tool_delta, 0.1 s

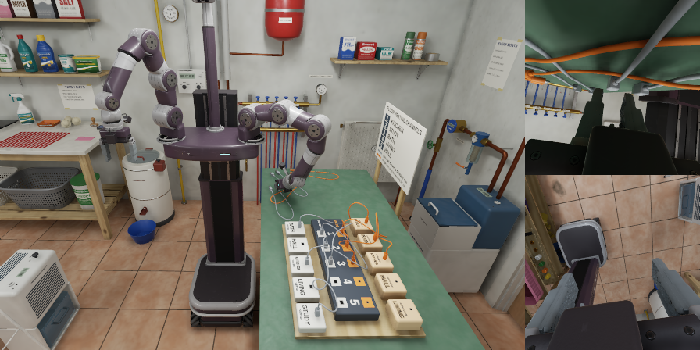R -554 505 1046, 0 100 0, -100 0 0, 94. L 96 786 1319, -31 58 76, -93 0 -38, 24. Base. Camera 823, 1 48 88, 100 -1 0

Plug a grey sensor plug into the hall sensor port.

R500500500 L503500513502500501500
